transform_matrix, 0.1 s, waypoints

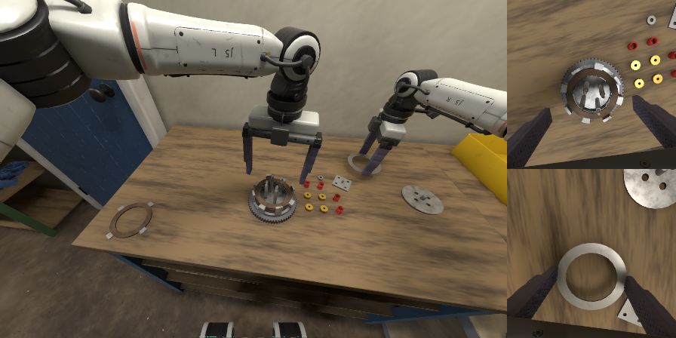R 589 -397 44, 0 0 -100, -94 34 0, 104. L 448 -57 135, -1 1 -100, -24 -97 -1, 127. Base. Head 0 46. Camera 151 -1 456, 70 0 -72, 0 -100 0
right matrix: -0.342 -0.940 -0.003 0.589 -0.940 0.342 0.001 -0.397 0.000 0.003 -1.000 0.044; gripper: 0.104
left matrix: 0.971 -0.240 -0.005 0.448 -0.240 -0.971 0.009 -0.057 -0.007 -0.007 -1.000 0.135; gripper: 0.127
base: 0.000 0.000 0.000
head: -0.001 0.799

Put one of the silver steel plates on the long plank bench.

right matrix: -0.349 -0.937 0.008 0.590 -0.937 0.349 -0.002 -0.396 -0.001 -0.008 -1.000 0.014; gripper: 0.095
left matrix: 0.972 -0.237 -0.002 0.449 -0.237 -0.971 0.005 -0.058 -0.003 -0.004 -1.000 0.135
base: 0.000 0.000 0.001
head: -0.001 0.796
